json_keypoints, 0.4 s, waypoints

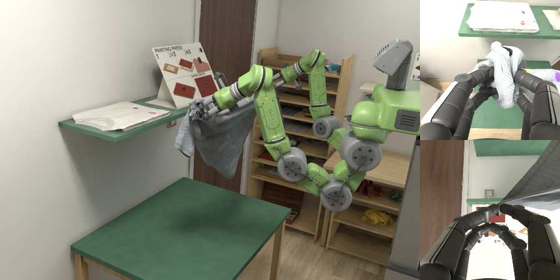R 607 -322 1473, 81 0 -59, 1 100 0, 0, tips 18 7 143, 18 22 144, -18 4 147, -18 -5 147. L 612 307 1474, 81 -1 -58, -1 -100 0, 3, tips 17 30 146, 18 11 139, -18 10 141, -18 29 145. Base. Camera -74 1514 1854, 45 -83 -33, -87 -49 5
{"right": {"points": [509.4, -321.2, 1543.4, 606.6, -331.6, 1473.0, 606.7, -311.6, 1473.0], "thumb": [18.4, 6.7, 143.1], "index": [18.4, 22.3, 144.4], "middle": [-18.4, 4.4, 146.9], "ring": [-18.4, -4.6, 146.8]}, "left": {"points": [514.2, 307.9, 1543.5, 611.6, 295.0, 1473.6, 611.9, 318.1, 1473.6], "thumb": [17.5, 30.5, 145.6], "index": [18.4, 11.4, 139.5], "middle": [-18.4, 10.0, 140.7], "ring": [-18.4, 28.6, 145.0]}, "base": [0.0, 0.0, 0.000]}

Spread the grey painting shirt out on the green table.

{"right": {"points": [481.6, -313.1, 1482.5, 579.3, -323.9, 1413.0, 579.5, -303.9, 1413.0], "thumb": [18.4, 28.3, 126.1], "index": [18.4, -16.0, 123.7], "middle": [-18.4, -38.0, 111.5], "ring": [-18.4, 37.7, 111.5]}, "left": {"points": [490.9, 305.9, 1482.1, 589.4, 295.5, 1413.6, 589.5, 315.5, 1413.6], "thumb": [18.2, -0.6, 133.6], "index": [18.4, 38.4, 116.5], "middle": [-18.4, 39.0, 115.2], "ring": [-18.4, -11.1, 126.4]}, "base": [0.2, 0.0, 0.000]}
